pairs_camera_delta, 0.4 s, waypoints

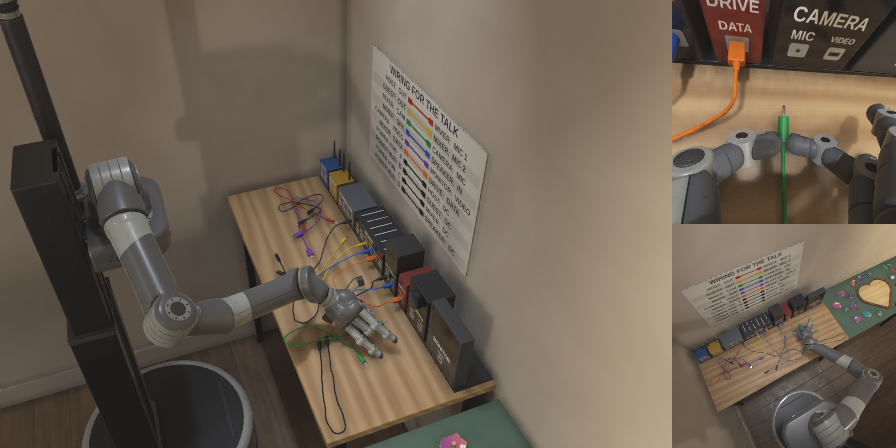R 114 293 1780, 74 48 47, 22 48 -85, 4, tips 0 -15 158, 30 95 177, 0 12 161, -30 98 174. Base. Camera 1382, -1 -77 -64

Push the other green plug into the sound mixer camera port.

position x=+1 y=+7 z=+2 rotation rx=+2.6 ry=-0.2 rz=+0.7 grip=+6 thumb thumb_x=+0 thumb_y=-2 thumb_z=+0 middle middle_x=+0 middle_y=+2 middle_z=+0 ring ring_x=+0 ring_y=-5 ring_z=+2 | base forward=+0 left=+0 turn_left=+0.0
